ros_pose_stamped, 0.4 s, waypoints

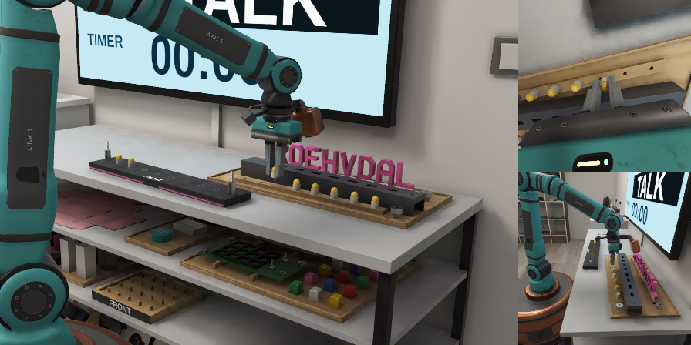R 628 62 55, 0 0 -100, -48 88 0, 15. Base. Camera 14 -1197 416, 40 88 -25, 91 -41 3
pose: {position: {x: 0.6276, y: 0.0621, z: 0.0548}, orientation: {x: 0.249, y: -0.969, z: 0.000, w: 0.002}}
gripper: {position: 0.0155}
base: {forward: 0.0000, left: 0.0000, turn_left: 0.000}

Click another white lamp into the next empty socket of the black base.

pose: {position: {x: 0.5169, y: 0.1619, z: 0.0716}, orientation: {x: 0.239, y: -0.971, z: 0.000, w: 0.001}}
gripper: {position: 0.0005}
base: {forward: 0.0000, left: 0.0001, turn_left: 0.000}
